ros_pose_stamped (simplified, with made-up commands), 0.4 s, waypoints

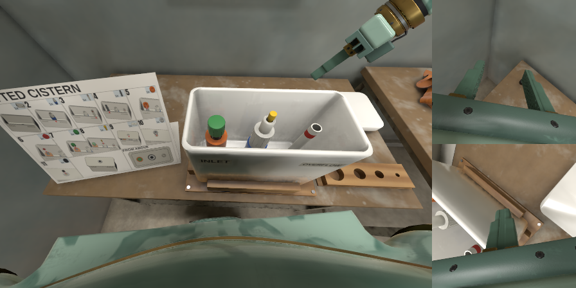R 488 -287 267, 9 47 -88, 65 -70 -30, 0. L 598 493 371, 73 37 -57, 45 -89 0, 56. Base. Camera 184 -5 503, 47 -4 -88, -8 -100 0
right_pose: {position: {x: 0.4883, y: -0.2873, z: 0.2666}, orientation: {x: -0.912, y: -0.328, z: -0.126, w: 0.210}}
right_gripper: {position: 0.0000}
left_pose: {position: {x: 0.5983, y: 0.4930, z: 0.3706}, orientation: {x: -0.862, y: -0.205, z: -0.451, w: 0.108}}
left_gripper: {position: 0.0565}
base: {forward: 0.0000, left: 0.0000, turn_left: 0.000}

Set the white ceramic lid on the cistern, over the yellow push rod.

right_pose: {position: {x: 0.5360, y: -0.4231, z: 0.2164}, orientation: {x: -0.975, y: -0.170, z: -0.055, w: 0.129}}
left_pose: {position: {x: 0.5984, y: 0.4930, z: 0.3706}, orientation: {x: -0.862, y: -0.205, z: -0.451, w: 0.108}}
base: {forward: 0.0001, left: -0.0001, turn_left: 0.000}
